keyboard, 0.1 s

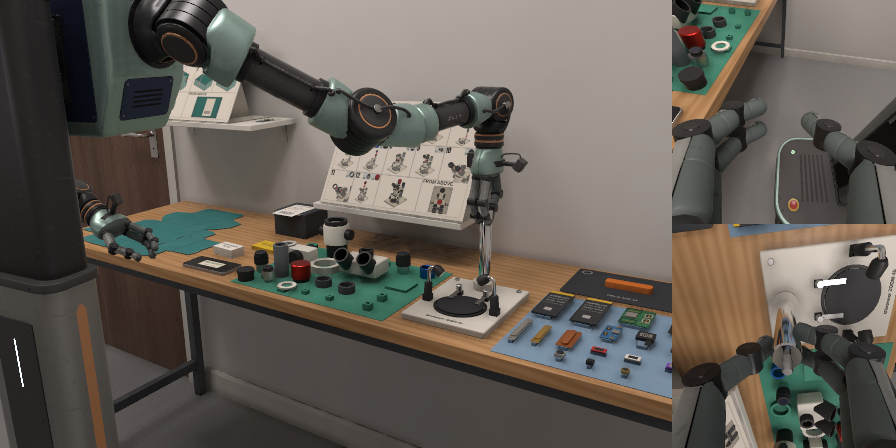R 308 355 1293, 0 100 0, -63 0 -78, 14, tips 0 -16 145, 12 16 146, -12 15 146. L -446 431 1350, 77 47 -43, -48 0 -88, 30, tips 0 24 145, 12 -23 146, -12 -23 146. Base. Camera 532, -1 27 96, 100 3 0

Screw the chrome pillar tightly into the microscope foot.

R> a1 f1 q4 z2 thumb 0 -1 0 index 0 1 0 middle 0 1 0 L> x1
